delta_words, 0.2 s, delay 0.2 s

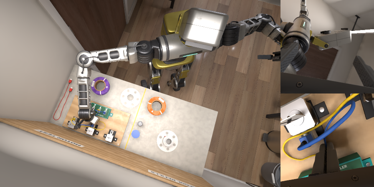R -320 1148 66, -7 99 -12, -87 0 49, 2. L 623 774 350, -97 -23 -10, 25 -93 -28, 110. Base. Camera 1187, -1 98 21, 100 1 0

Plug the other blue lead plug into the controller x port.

R left 7 down 5 away 3 ccw 3 open 16 L right 0 B500500500
